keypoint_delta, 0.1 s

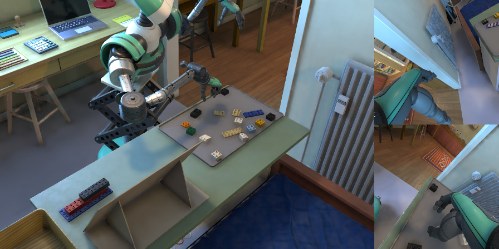R 114 1045 1462, -1 100 0, 74 1 68, 41, tips 15 19 124, 23 75 125, 7 75 126, -10 40 66, -21 39 59. L 245 904 1932, 0 100 0, -92 0 38, 96, tips 15 12 123, 21 -106 124, 4 -106 125, -13 -107 122, -28 -104 102. Base. Camera 1115, 1 64 77, 100 -1 0

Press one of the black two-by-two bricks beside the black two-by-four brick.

R530502544498501497505500503t500500500i500500500m500500500r500500499l500500499 L500500500500499500500499500 B500500500
